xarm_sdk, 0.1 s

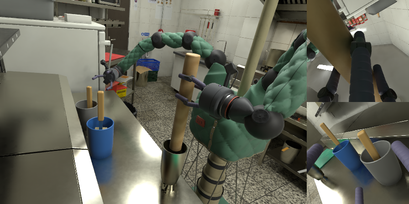R 601 -445 216, 64 77 1, 77 -64 0, 102. L 486 152 393, 17 -98 1, 98 17 0, 61. Camera 843 596 579, -45 -79 -41, -89 45 10
right.set_servo_cartesian([601.2, -445.3, 216.0, 15.8, -89.7, -145.7])
right.set_gripper_position(848)
left.set_servo_cartesian([485.9, 152.3, 393.4, 3.0, 89.7, -77.0])
left.set_gripper_position(509)

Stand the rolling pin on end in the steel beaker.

right.set_servo_cartesian([600.9, -445.4, 216.2, 21.2, -89.6, -151.1])
left.set_servo_cartesian([485.2, 152.0, 327.0, -44.3, 89.4, -124.3])
left.set_gripper_position(430)
